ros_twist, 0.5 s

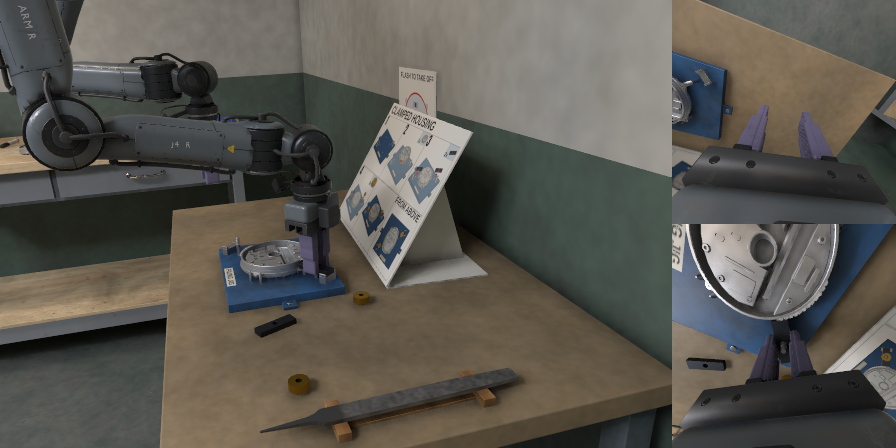R 401 -137 43, 0 0 -100, 72 69 0, 19. L 214 188 141, 0 0 -100, -23 97 0, 44. Base. Camera 300 -1014 431, 15 93 -34, 98 -17 -5

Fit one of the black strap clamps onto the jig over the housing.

right_twist: {linear: {x: 0.000, y: 0.001, z: -0.001}, angular: {x: 0.00, y: 0.00, z: 0.00}}
right_gripper: {position: 0.034}
left_twist: {linear: {x: 0.000, y: 0.000, z: 0.000}, angular: {x: 0.00, y: 0.00, z: 0.00}}
left_gripper: {position: 0.044}
cmd_vel: {linear: {x: 0.000, y: 0.000}, angular: {z: 0.000}}
